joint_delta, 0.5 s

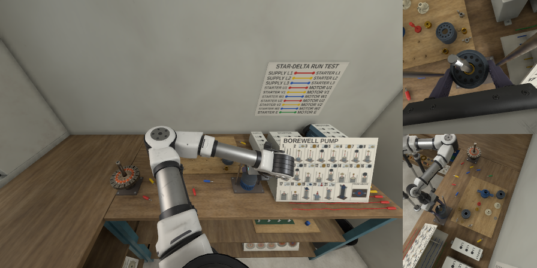R joints -42 100 92 132 118 92 -105, 694 -111 130, 56 15 -81, 25 -97 -1, 69. Torso joints 637. Base. Camera 255 21 624, 78 19 -59, 24 -97 0

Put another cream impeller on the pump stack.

R499499501502501499498515 B500500500
